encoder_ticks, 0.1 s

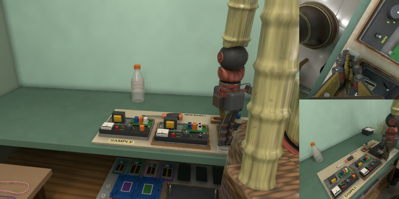R joints 0 12 51 108 1 9 -103, 407 0 928, 0 0 -100, 98 19 0, 0. Torso joints 395. Base. Camera -277 392 1375, 91 -19 -37, -21 -98 -1
2052,2184,2629,3274,2064,2151,882,0,395,0,0,2048

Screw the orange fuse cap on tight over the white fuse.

2085,2153,2616,3295,2054,2175,698,25,395,0,0,2048
